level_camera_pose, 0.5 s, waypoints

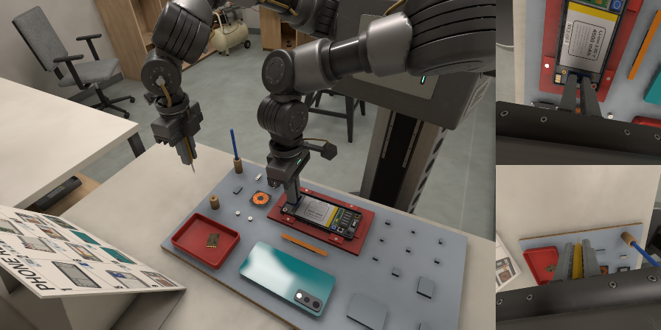R -182 414 526, 0 100 0, 46 0 89, 14. L 54 498 457, 9 99 -6, -54 0 -84, 8. Camera 552, -7 65 76, 99 10 0
R455603382500600500546500589014 L514624364509599494446500416008

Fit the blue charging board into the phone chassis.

R455603382500600500546500589000 L513625365509599494446500416000
